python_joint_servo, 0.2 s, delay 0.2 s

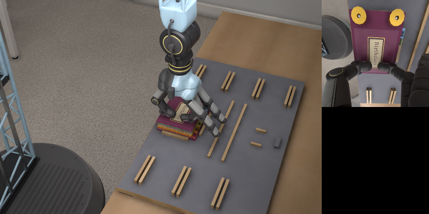R joints -1 71 -2 104 12 5 -5, 629 -13 59, 0 -1 -100, 99 -13 1, 13, tips 0 -21 157, 30 123 159, 0 15 159, -30 123 158. Torso joints 851. Camera 867 -978 1002, -21 71 -67, 96 28 -1
arm.servo_j([-0.011, 1.242, -0.031, 1.817, 0.214, 0.080, -0.086])
arm.gripper.move(0.013)
arm.move_thumb(0.000, -0.021, 0.157)
arm.move_index(0.030, 0.123, 0.159)
arm.move_middle(0.000, 0.015, 0.159)
arm.move_ring(-0.030, 0.123, 0.158)
torso.move(0.851)

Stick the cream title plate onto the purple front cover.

arm.servo_j([-0.028, 1.252, -0.024, 1.803, 0.223, 0.087, -0.075])
arm.move_thumb(0.000, -0.019, 0.158)
arm.move_index(0.030, 0.125, 0.157)
arm.move_middle(0.000, 0.018, 0.160)
arm.move_ring(-0.030, 0.125, 0.156)
